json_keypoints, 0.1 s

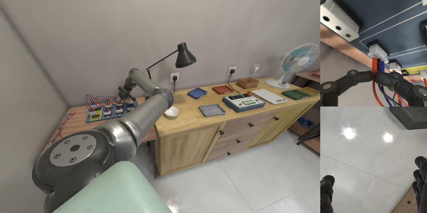R 323 -411 -5, 0 0 -100, 0 100 0, 126, tips 0 -75 145, 23 74 147, 0 74 147, -23 74 147. L 385 791 60, -24 58 -78, -92 -39 -1, 0, tips 0 10 130, 23 -103 129, 0 -8 132, -23 -102 129. Base. Head 45 38. Camera 115 61 552, 55 56 -62, 71 -71 0
{"right": {"points": [322.9, -411.2, 114.5, 322.7, -484.1, -5.5, 322.7, -338.0, -5.4], "thumb": [0.0, -75.3, 145.1], "index": [23.0, 73.6, 146.7], "middle": [0.0, 73.6, 146.7], "ring": [-23.0, 73.6, 146.7]}, "left": {"points": [413.1, 721.6, 154.0, 375.6, 787.4, 60.3, 394.1, 795.1, 60.5], "thumb": [0.0, 10.1, 129.8], "index": [23.0, -102.8, 129.0], "middle": [0.0, -7.6, 131.7], "ring": [-23.0, -102.4, 129.1]}, "base": [0.0, 0.0, 0.000], "head": [0.786, 0.664]}

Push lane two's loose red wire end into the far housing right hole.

{"right": {"points": [322.8, -411.0, 114.5, 322.7, -484.0, -5.5, 322.7, -337.9, -5.4]}, "left": {"points": [413.1, 721.8, 153.3, 375.6, 787.5, 59.6, 394.0, 795.2, 59.7], "thumb": [0.0, 6.6, 127.3], "index": [23.0, -101.8, 130.0], "middle": [0.0, -1.2, 128.2], "ring": [-23.0, -100.9, 131.1]}}
